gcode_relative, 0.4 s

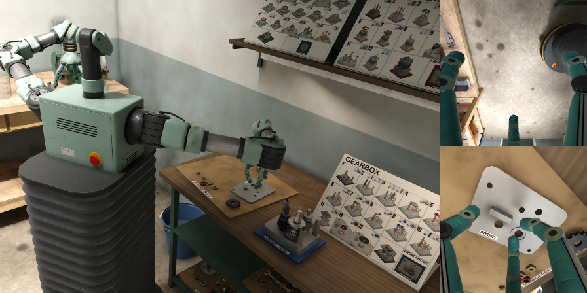R 410 -494 64, 0 0 -100, -89 47 0, 52, tips 0 -61 147, 17 10 150, -18 11 150. L 460 450 320, 0 0 -100, 0 -100 0, 142, tips 0 82 147, 71 -41 147, -71 -41 147. Base. Camera -868 -699 842, 86 25 -44, 32 -94 9

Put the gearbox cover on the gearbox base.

T1 G91 G1 X0.3 Y-0.2 Z-16.2 A0.0 B0.0 C0.0 S43.2
T1 M100 (index) -4.6 -2.0 -2.8
T1 M100 (middle) 3.3 -1.7 -2.0
